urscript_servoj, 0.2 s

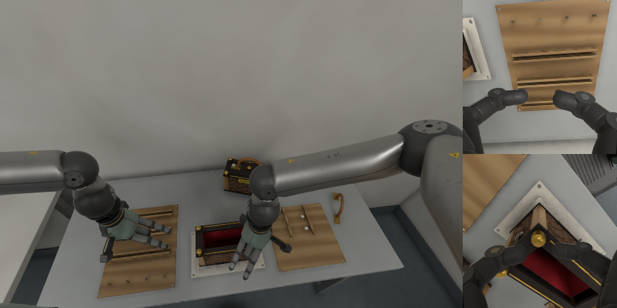R joints 82 16 -113 112 -69 -17 33, 370 -43 147, 0 0 -100, -88 47 0, 25, tips 0 -22 128, 23 96 135, 0 21 130, -23 98 133. L joints 95 69 -124 131 -66 -17 62, 335 321 189, 0 0 -100, -7 100 0, 25, tips 0 23 129, 23 -102 129, 0 -20 130, -23 -102 129. Torso joints 928. Base. Camera 132 11 828, 66 6 -75, 9 -100 0
servoj([1.4397, 0.2812, -1.9782, 1.9613, -1.2015, -0.2891, 0.5703]) # right
rq_move(204) # right
set_thumb([0.000, -0.022, 0.128]) # right
set_index([0.023, 0.096, 0.135]) # right
set_middle([0.000, 0.021, 0.130]) # right
set_ring([-0.023, 0.098, 0.133]) # right
servoj([1.6656, 1.2044, -2.1630, 2.2943, -1.1596, -0.2994, 1.0883]) # left
rq_move(205) # left
set_thumb([0.000, 0.023, 0.129]) # left
set_index([0.023, -0.102, 0.129]) # left
set_middle([0.000, -0.020, 0.130]) # left
set_ring([-0.023, -0.102, 0.129]) # left
set_torso([0.928])
set_base([0.000, 0.000, 0.0000])

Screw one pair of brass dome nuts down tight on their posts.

servoj([1.4872, 0.2597, -2.0263, 1.9727, -1.1553, -0.2633, 0.2324]) # right
rq_move(205) # right
set_thumb([0.000, -0.023, 0.129]) # right
set_index([0.023, 0.099, 0.131]) # right
set_ring([-0.023, 0.104, 0.127]) # right
servoj([1.6098, 1.0153, -2.1489, 2.3118, -1.1379, -0.3414, 1.1630]) # left
set_middle([0.000, -0.021, 0.130]) # left
set_ring([-0.023, -0.102, 0.130]) # left
set_torso([0.926])
set_base([0.000, 0.000, 0.0002])
